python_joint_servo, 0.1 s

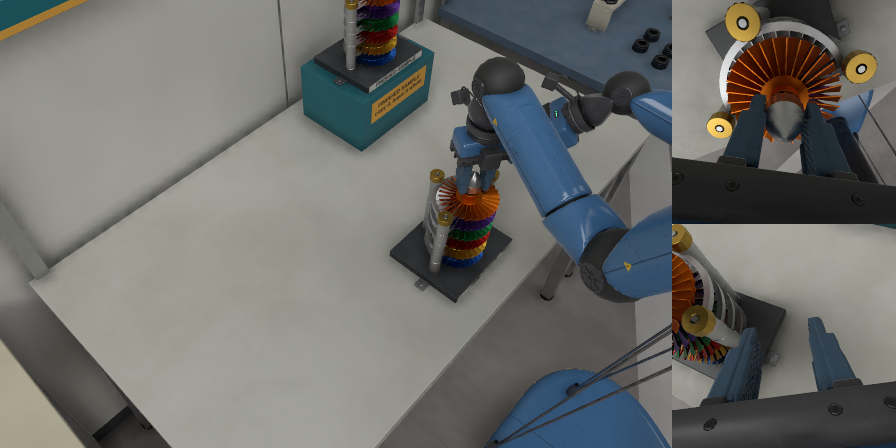R joints -2 -11 108 24 -58 145, 501 -123 187, 60 37 -71, 52 -85 0, 43. L joints -23 16 93 0 -109 168, 491 36 218, 0 0 -100, -59 -81 0, 33. Torso joints 845. Base. Camera 179 725 1004, 43 -45 -78, -73 -68 -1
right.servo_j([-0.035, -0.191, 1.877, 0.422, -1.013, 2.533])
right.gripper.move(0.043)
left.servo_j([-0.410, 0.286, 1.622, 0.004, -1.911, 2.928])
left.gripper.move(0.033)
torso.move(0.845)
base.move(0.000, 0.000, 0.000)

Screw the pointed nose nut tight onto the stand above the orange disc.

right.servo_j([-0.034, -0.189, 1.874, 0.423, -1.014, 2.532])
left.servo_j([-0.411, 0.279, 1.617, -0.001, -1.890, 2.928])
left.gripper.move(0.001)
